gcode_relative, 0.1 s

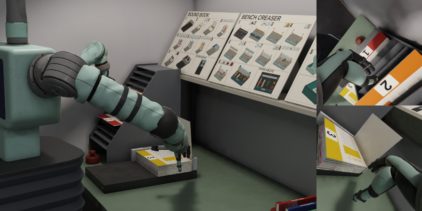R 586 -67 923, 29 19 -94, 78 52 34, 70, tips 13 -2 105, 18 81 105, 3 81 105. L 582 381 1127, 81 -16 -56, 55 -11 83, 12, tips 13 -27 104, 18 -51 106, 3 -51 105. Base. Camera -561 -1433 1507, 59 78 -20, 80 -60 0

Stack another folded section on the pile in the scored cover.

T1 G91 G1 X0.0 Y0.0 Z0.0 A0.0 B0.0 C0.0 S69.6
T2 G91 G1 X6.1 Y-1.3 Z0.1 A0.0 B0.0 C0.0 S11.6
